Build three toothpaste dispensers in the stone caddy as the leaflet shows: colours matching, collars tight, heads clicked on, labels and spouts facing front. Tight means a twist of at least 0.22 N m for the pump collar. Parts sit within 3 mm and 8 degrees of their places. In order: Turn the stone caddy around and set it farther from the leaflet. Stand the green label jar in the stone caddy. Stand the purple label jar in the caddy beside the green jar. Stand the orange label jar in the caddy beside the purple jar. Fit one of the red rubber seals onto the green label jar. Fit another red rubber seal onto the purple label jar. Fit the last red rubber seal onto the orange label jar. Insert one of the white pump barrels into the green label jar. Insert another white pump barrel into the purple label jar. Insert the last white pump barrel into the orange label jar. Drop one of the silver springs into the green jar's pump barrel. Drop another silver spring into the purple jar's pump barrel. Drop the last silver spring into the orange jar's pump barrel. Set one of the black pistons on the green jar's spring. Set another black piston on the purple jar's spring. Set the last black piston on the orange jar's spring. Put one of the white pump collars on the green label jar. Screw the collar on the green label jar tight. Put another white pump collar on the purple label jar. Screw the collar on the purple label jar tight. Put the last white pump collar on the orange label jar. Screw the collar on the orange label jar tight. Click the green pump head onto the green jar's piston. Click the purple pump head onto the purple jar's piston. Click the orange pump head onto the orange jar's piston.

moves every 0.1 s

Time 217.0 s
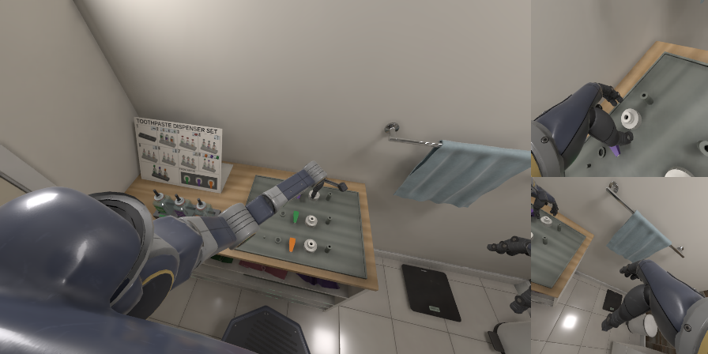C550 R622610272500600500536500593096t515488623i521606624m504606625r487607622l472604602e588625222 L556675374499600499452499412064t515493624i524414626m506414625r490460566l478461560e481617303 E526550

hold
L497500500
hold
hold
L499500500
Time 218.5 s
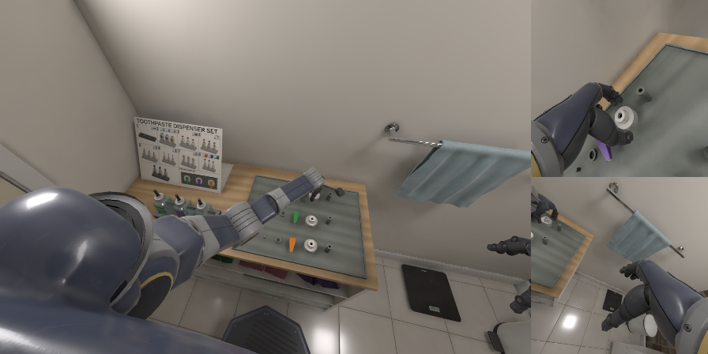C550 R622610272500600500536500593096t515488623i521606624m504606625r487607622l472604602e589625222 L556684376500600500453500412064t515493624i524414626m506414625r490460566l478461560e483616304 E526550

L498509499
hold
hold
L499499499
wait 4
L499498499
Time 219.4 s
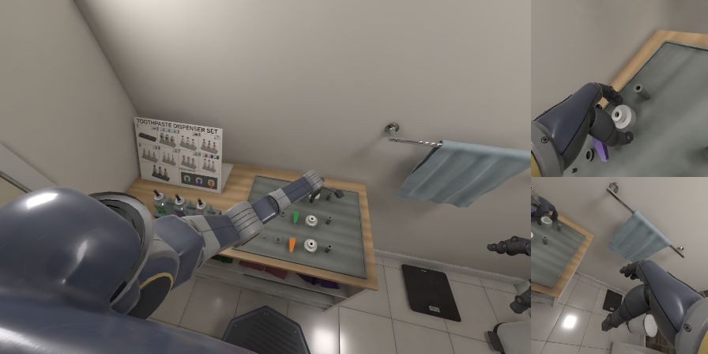C550 R622610272500600500536500593096t515488623i521606624m504606625r487607622l472604602e589625222 L556686376500600500453500412064t515493624i524414626m506414625r490460566l478461560e484616304 E526550

hold
hold
hold
Lt500492500i500507500m500508500
Lt500488500i500511500m500512500
Lt500488500i500511500m500512500
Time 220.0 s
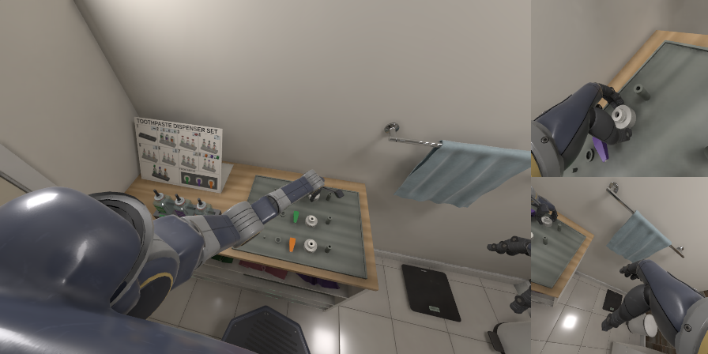C550 R622610272500600500536500593096t515488623i521606624m504606625r487607622l472604602e589625222 L556686376500600500453500412046t515484624i524422626m506423625r490460566l478461560e484616304 E526550

Lt500498500i500503500m500501500
Lt500496499i500502499m500502499r500500499l501500499
Lt501488498i499505499m500505498r500500497l501500497
Lt501482497i499508499m500509498
Lt501484497i499508499r500500497l501500497
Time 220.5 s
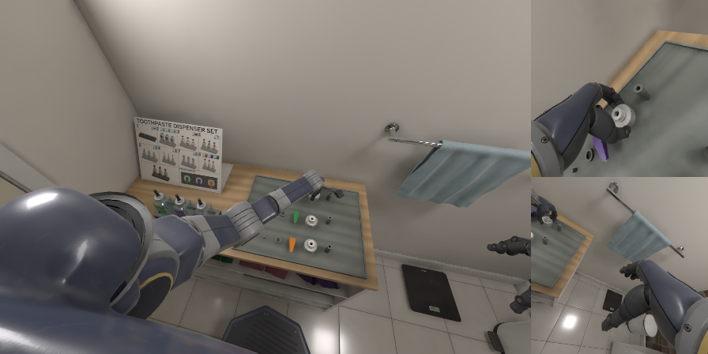C550 R622610272500600500536500593096t515488623i521606624m504606625r487607622l472604602e589625222 L556686376500600500453500412041t515480624i524425625m506425625r490460563l479461557e484616304 E526550

Lt501482496i499510498m500510498r500500497
Li499511498r500500497l500500498
Lr500500497l500500498
Lr500500497l500500498
hold
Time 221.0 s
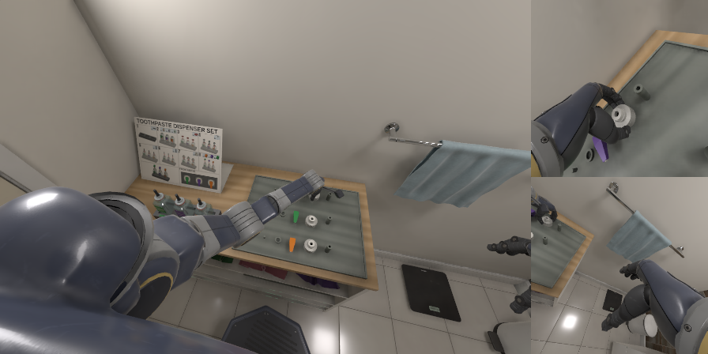C550 R622610272500600500536500593096t515488623i521606624m504606625r487607622l472604602e589625222 L556686376500600500453500412040t515481624i524426625m506426625r490460559l479461554e484616304 E526550

L495491499500498500500i499509498r500499498l500499498
L489476498500494500500
L476466497500489500500
L458464495500483500500r499499499l500499499
L446467493499478500500
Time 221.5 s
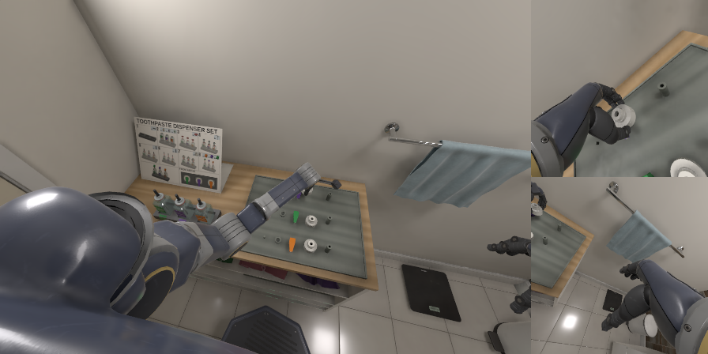C550 R622610272500600500536500593096t515488623i521606624m504606625r487607622l472604602e589625222 L542671374500600501473500404040t515481624i524426625m506426625r490459557l478459552e476622299 E526550

L441471492499476500500
L439474493500473500500r500499499l500499499e480512484
L438476493500471501500
L437478493499470501500
L436480493499469501500
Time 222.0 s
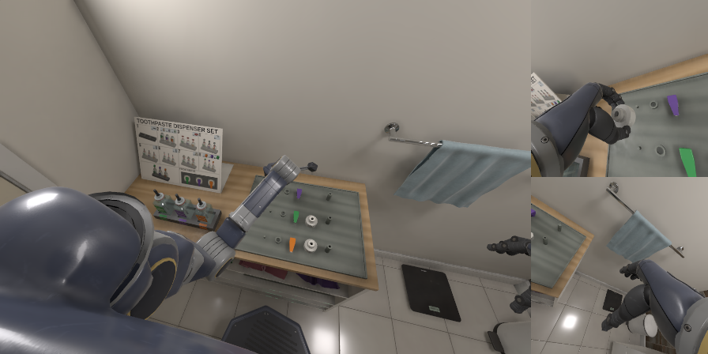C550 R622610272500600500536500593096t515488623i521606624m504606625r487607622l472604602e589625223 L509658371500600500525500403040t515481624i524426625m506426625r490458556l478458551e465629289 E526550

L436482492499468501500
L436483492499467501500
L436483492500466501500
L436484492500466500500
L435485493499467500500
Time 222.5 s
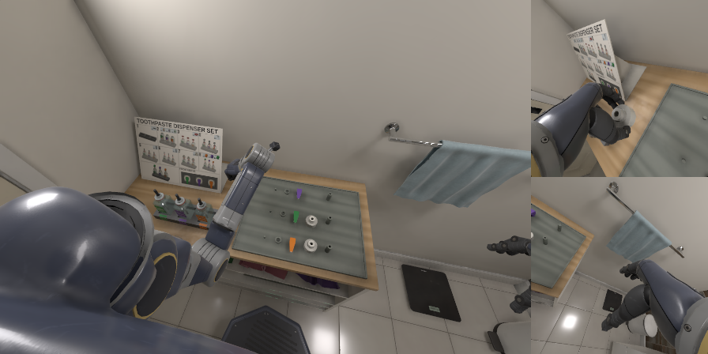C550 R622610273500600500536500593096t515488623i521606624m504606625r487607622l472604602e589625223 L474649366501600500578499437040t515481624i524426625m506426625r490458556l478458551e462631286 E526550

L435485493499467501500
L435486492500467501500
L435488492500468501500
L435489492499470501500
L435490492499471500500
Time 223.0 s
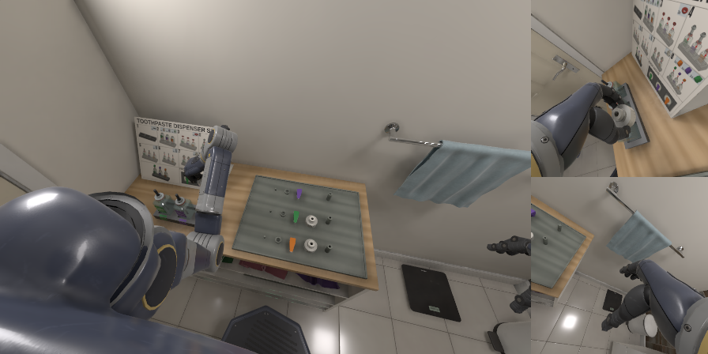C550 R622610272500600500536500593096t515488623i521606624m504606625r487607622l472604602e589625223 L439642363500600499600500492040t515481624i524426625m506426625r490458556l478458551e460629291 E526550

L435491492500472500500e485492518
L435492492500475501500
L435495492500478501500
L436499492500480501500
L445505493500486501500
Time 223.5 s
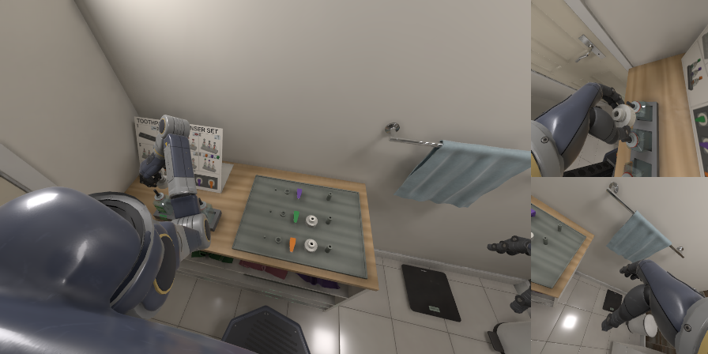C550 R623609272500600500536500593096t515488623i521606624m504606625r487607622l472604602e589625223 L404640359500600499594500535040t515481624i524425625m506426625r490458556l478458551e451624301 E526550

L459512494500494501500
L476513496
L491506498501500500500t503482497r500499500
hold
L501499499
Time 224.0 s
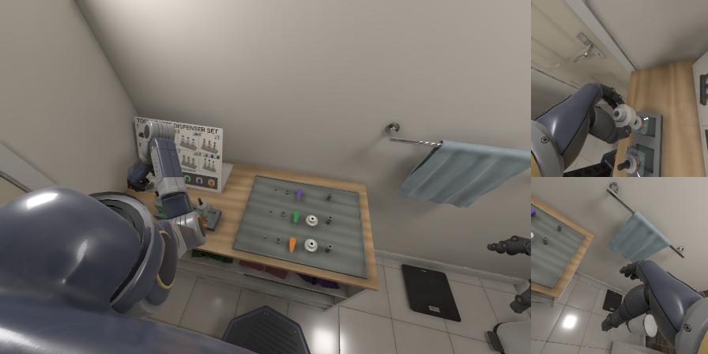C550 R623609273500600500536500593096t515488623i521606624m504606625r487607622l472604602e589625223 L395644358501600500592500538040t516481624i524426625m506426625r490457556l478458551e447623301 E526550

L501500499500500501500
hold
L500499499t500481496
hold
hold
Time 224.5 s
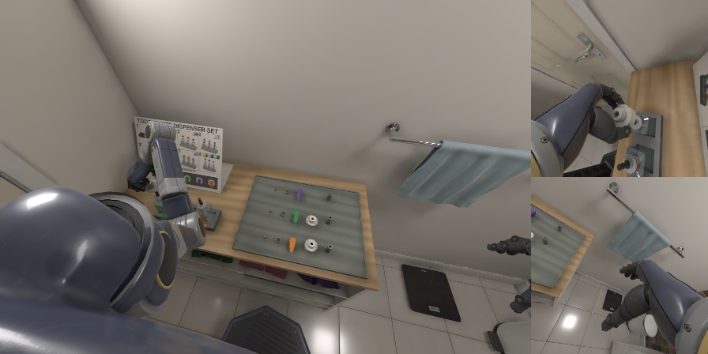C550 R623609272500600500536500593096t515488623i521606624m504606625r487607622l472604602e589625223 L395644358500600500592500538040t515481624i524426625m506426625r490457556l478458551e448623301 E526550

L501499499
hold
hold
hold
L501503498
L501507498
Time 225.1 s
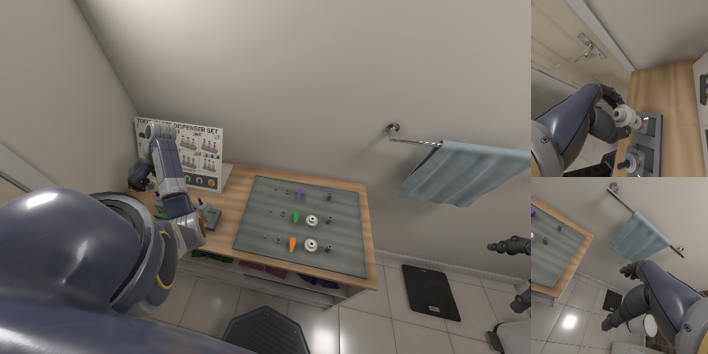C550 R623609272500600500536500593096t515488623i521606624m504606625r487607622l472604602e589625223 L395645358500600500592500538040t515481624i524426625m506426625r490457556l478458551e448623300 E526550

L501512498
L500516499
L500516499
L500513499
L500510498
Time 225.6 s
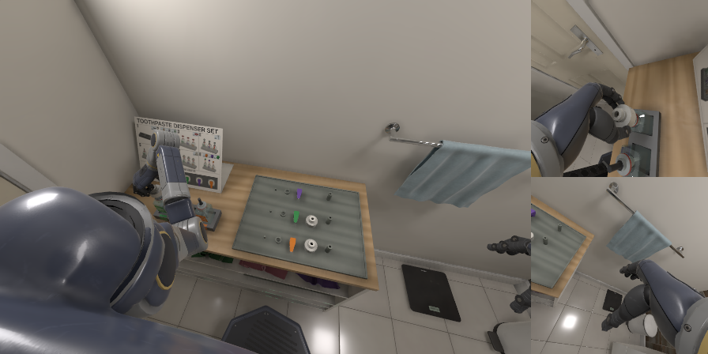C550 R623609272500600500536500593096t515488623i521606624m504606625r487607622l472604602e589625223 L396652357500600500592500538040t515481624i524426625m506426625r490457556l478458551e449625298 E526550

L500508499
L500504499
hold
hold
L499505499
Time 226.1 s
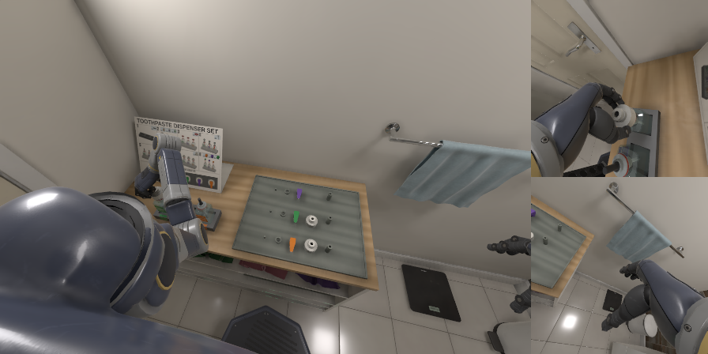C550 R623609272500600500536500593096t515488623i521606624m504606625r487607622l472604602e589625223 L396655357500600500592500538040t515481624i524426625m506426625r490457556l478458551e449625297 E526550

L499510498
L500511498
L500509499
L500506499
L500504499
